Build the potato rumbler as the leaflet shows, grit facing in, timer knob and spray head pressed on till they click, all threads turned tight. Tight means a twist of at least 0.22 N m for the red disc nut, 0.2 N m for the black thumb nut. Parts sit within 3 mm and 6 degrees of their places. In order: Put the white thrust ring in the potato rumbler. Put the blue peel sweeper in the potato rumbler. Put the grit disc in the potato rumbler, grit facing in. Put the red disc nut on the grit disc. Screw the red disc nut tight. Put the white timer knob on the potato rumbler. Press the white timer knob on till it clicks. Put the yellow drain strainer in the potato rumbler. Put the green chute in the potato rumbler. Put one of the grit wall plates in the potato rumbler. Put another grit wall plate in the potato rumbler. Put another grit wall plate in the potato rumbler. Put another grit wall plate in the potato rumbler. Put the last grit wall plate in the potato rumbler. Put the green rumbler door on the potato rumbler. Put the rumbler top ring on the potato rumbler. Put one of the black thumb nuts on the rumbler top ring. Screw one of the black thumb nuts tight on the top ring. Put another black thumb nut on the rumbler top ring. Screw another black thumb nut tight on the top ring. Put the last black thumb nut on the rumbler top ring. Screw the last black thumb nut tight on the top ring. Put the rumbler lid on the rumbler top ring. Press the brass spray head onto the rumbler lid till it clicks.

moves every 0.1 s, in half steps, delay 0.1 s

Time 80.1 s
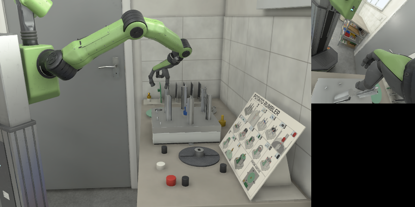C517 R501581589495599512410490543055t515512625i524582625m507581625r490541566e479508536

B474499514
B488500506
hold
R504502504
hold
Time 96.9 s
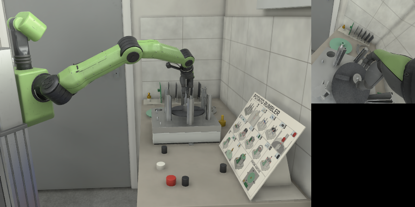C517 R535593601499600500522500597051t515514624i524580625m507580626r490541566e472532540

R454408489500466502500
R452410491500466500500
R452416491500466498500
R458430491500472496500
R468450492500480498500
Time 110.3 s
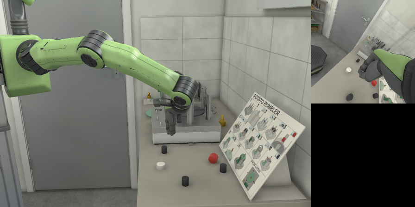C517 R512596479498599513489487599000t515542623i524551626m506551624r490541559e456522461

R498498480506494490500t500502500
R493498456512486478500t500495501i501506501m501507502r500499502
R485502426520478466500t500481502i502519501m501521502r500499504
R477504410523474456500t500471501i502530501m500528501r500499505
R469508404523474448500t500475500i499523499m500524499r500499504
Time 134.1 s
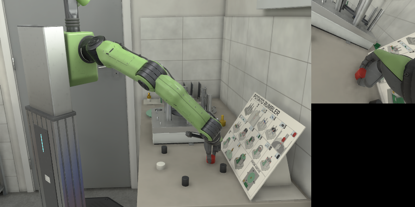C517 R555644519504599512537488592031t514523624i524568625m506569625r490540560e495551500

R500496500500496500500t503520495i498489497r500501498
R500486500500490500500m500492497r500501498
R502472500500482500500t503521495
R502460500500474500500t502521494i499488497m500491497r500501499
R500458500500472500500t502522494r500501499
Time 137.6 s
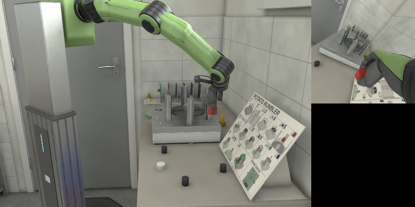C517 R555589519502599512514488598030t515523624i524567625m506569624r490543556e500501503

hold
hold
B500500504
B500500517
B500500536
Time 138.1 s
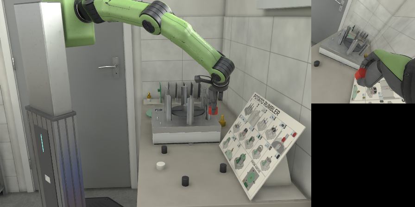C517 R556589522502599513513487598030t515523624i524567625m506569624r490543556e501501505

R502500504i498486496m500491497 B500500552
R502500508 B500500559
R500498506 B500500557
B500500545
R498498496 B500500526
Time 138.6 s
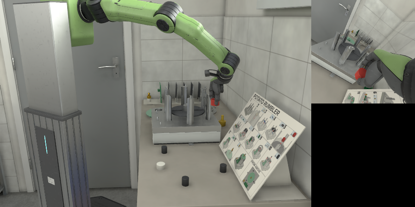C517 R564589554499599512494488599030t515523624i524567625m506569624r490543556e513501526

R498500494
R498500492
hold
hold
hold
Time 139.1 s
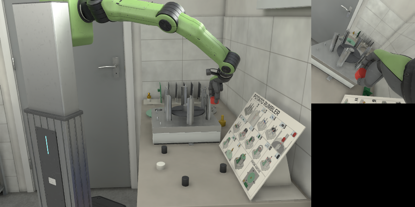C517 R564589555499599513493487599030t515523624i524567625m506569624r490543556e513501528

hold
hold
hold
R492504522500500502500
R483510548500500506500
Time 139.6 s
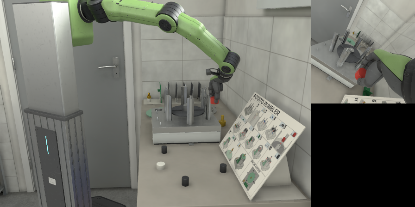C517 R564590556498599513493487599030t515523624i524567625m506569624r490543556e514501528

R467516576500498508500
R453518595500498510500
R449518605500504510500
R449516605500512508500
R461518603496524504500
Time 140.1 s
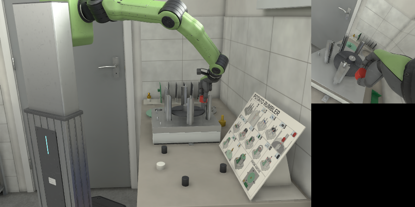C517 R552594580491599512497487599030t515523624i524567625m506569624r490543556e516498531

R471520596492534498500
R475518582490540494500
R475514566492542494500
R475510548496546494500
R474506534500548494500
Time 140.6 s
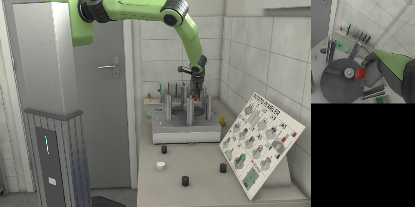C517 R546598599496600507527494596030t515523624i524567625m506569624r490543556e517496533

R472506522502550496500
R470506510502552498500
R476506500502540498500
R484506494500526498500
R492504494
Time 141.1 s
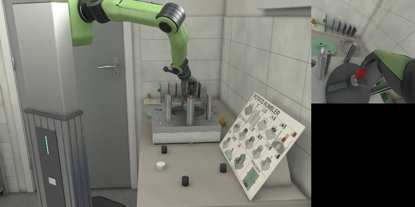C517 R539600602502600509564492577030t515523624i524567625m506569624r490543556e513503527

hold
R500500500500500500500
hold
R500500500
R500508500e500508500
R500520500e500522500
R500530500e500528500
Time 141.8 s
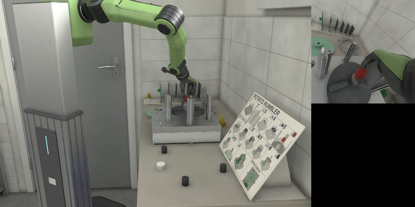C517 R539602602502600508565492576030t515523624i524567625m506569624r490543556e512506526

R500524502e502524502
hold
hold
hold
hold
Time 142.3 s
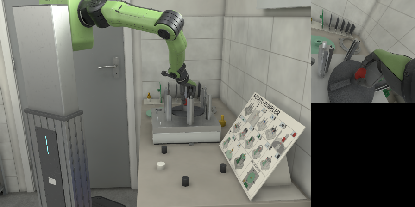C517 R539605602502600508565492576030t515523624i524567625m506569624r490543556e513509527

hold
R500502498504518498500t505531489i497482494m500489496
R500502496508538496500t507547476i496473489m499480492r500500501
R500500494510556492500t509555468i496469486m499476489
R500502496508568490500t509555467i496467485m498473488
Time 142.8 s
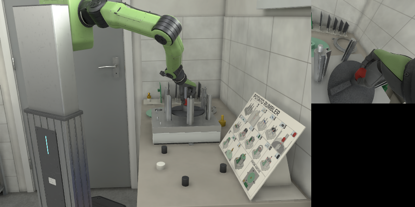C517 R538605602506599511577489563029t515524624i523568625m506569624r490543556e510513524

R502502500502572492500i496465484
R502502502498572498500r500500499
R506502506496578506500m492471486
R508500504498582512500
R508502500500570514500m494469484
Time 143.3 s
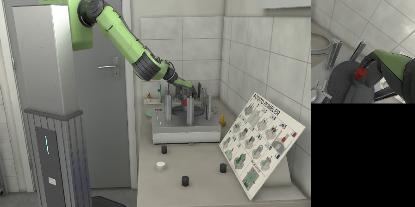C517 R538605602511599503599489496027t512526623i526568626m502568625r490543556e489552530

R508502496502552510500t510543479i495473489m503477489
R504502496502530506500t502517496i498491498m503492498
Rt499501500i499502501m500503501
R502502500t499500499i499504500m499505500
Rt499499499i499504500m500506500
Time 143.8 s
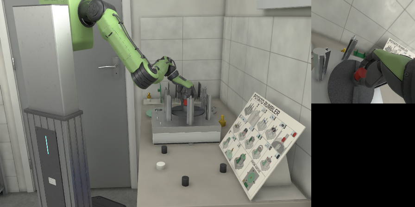C517 R539605602507600502596494472032t512522624i526569626m505570626r490543556e487558537

Rt500498499i500504499m500505500
Rt501490500i499510500m500511500r500498505
Rt503488500i499509500m501508500r500497506
Rt503492501i498507500m501504500r500498508
Rt502499501
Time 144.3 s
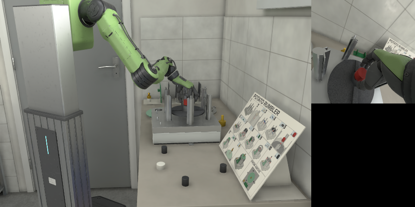C517 R539605602507600502596494472055t514511624i525580626m506581625r490540562e487558537

R500500500500496500500r500500504
R500500500498482496500
R500500500498464494500
R498500498498442488500t500501500
R498500496500426486500i500499500
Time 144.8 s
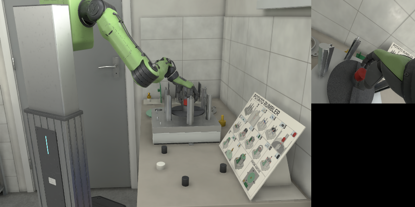C517 R539605602511599503599489496053t515513625i524581625m506580625r490540566e489552530

R498500496504422490500
R498500498506426498500
R500500500502428506500
R500502504496428510500
R500502504492436510500
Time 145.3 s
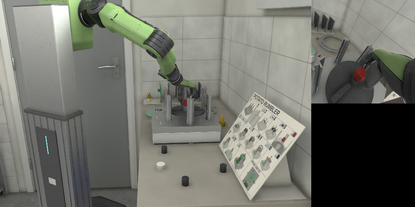C517 R539605601509599512584486553052t515513625i524580625m506580625r490540566e502525520

R500500506492452506500
R506496510500472500500
R512494518510490496500
R504492530516502490500
R499492544518510486500
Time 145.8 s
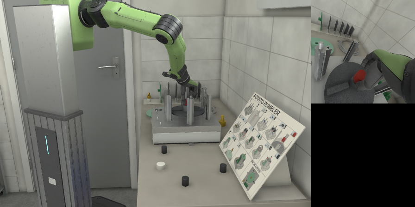C517 R540605605506599515565485575058t514508624i524580625m506580625r490540566e508516523

R513494546516514484500t502507500
R538496535510516484500t502512500
R552500507504508492500t498516500
R552504477498496500500t492517499
R531506452490488508500t489510499
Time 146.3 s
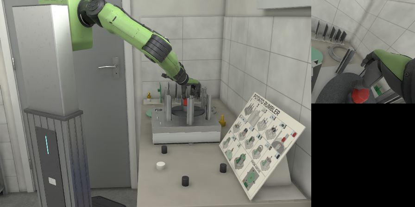C517 R546603612516596522568473568049t527516624i524580625m506580625r490540566e501530522

R503512444486486516500t486499500
R468514464486490514500t488489501
R444508493492494508500t493484502
R450496527504502496500t498485501
R469494546514508490500t507487502
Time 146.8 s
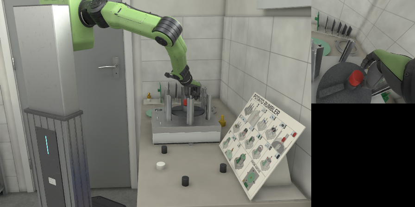C517 R542605605507599515565484574051t500514622i524580625m506580625r490540566e508516523

R501492546516514486500t514495502
R531494538512514486500t519505503
R550502517508506492500t520514502
R554506495502496500500t514524501
R540512471494490508500t500529500
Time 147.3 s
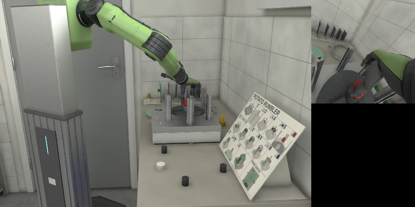C517 R544603610515596521568474568072t529493623i524580625m506580625r490540566e502528521

R513512458486488512500t487528500
R485510462486490510500t480525500
R472506480490494506500t479520500
R476502510502500498500t480515499
R488498534510506490500t483510499
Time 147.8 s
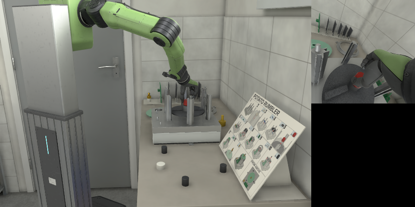C517 R540605606507599516565484574046t528519623i524580625m506580625r490540566e508517523

R496498532510504490500t483509499
R500498516t481507499
R504500504t484504499
Rt485501499
Rt487500499
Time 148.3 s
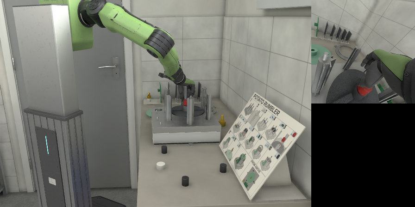C517 R539604611511597520566478572043t515522624i524580625m506580625r490540566e503525521

Rt487499499
Rt488497499
Rt488496499
Rt488495498
R516502498500504496500t488494498
R536502506502510490500t488494499
R552502501504510490500t489495499
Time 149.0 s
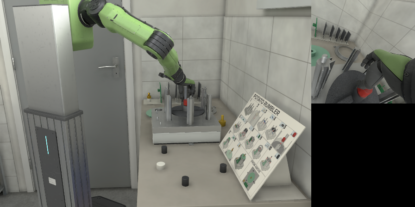C517 R541603613514597522568475569052t516513624i524580625m506580625r490540566e501529521

R560504481500502496500t487499499
R549508459494492504500
R523512442486486512500t481494498
R485514450484486514500t489488499
R454506483488490510500t504495501
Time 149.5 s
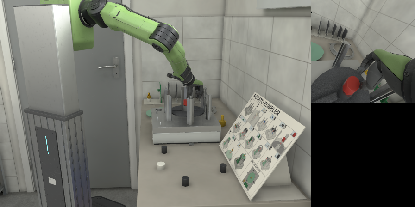C517 R547605604508598517565482574052t502513623i524580625m506580625r490540566e509516523

R446498513496498502500t511500502
R462494535508504494500t512502502
R493494544514510488500t511504501
R523494542514514484500t511509501
R546498523508512488500t506515500
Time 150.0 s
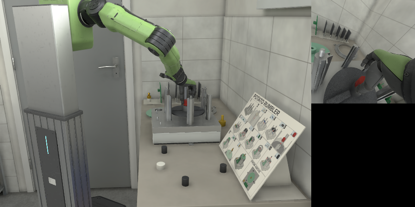C517 R541604610514597521568475569064t519501624i524580625m506580625r490540566e502528521

R556502497502504496500t499518500
R546504467496494504500t493514499
R521506448488486512500t491508500
R487512452484486514500t489498500
R456510477488490512500t490489501
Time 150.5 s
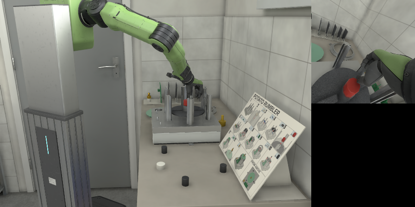C517 R548604605508598516565482574032t517533621i524580625m506580625r490540566e509516524

R446506505496498504500t494482502
R454498535508504494500t502479503
R479492548516510486500t510483503
R513492546514514486500t517494503
R540498529510512488500t520505502
